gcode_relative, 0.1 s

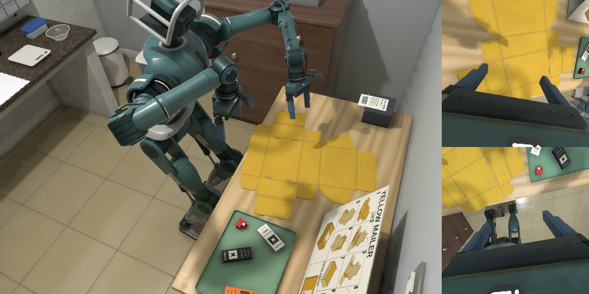R 352 -224 353, 0 0 -100, 0 -100 0, 110. L 494 105 169, 27 -31 -91, -23 -94 25, 110. Base. Camera 727 -926 1153, -34 57 -75, 90 43 -8

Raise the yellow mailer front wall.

T2 G91 G1 X-9.6 Y11.1 Z-5.4 A2.4 B3.1 C3.9 S110.0
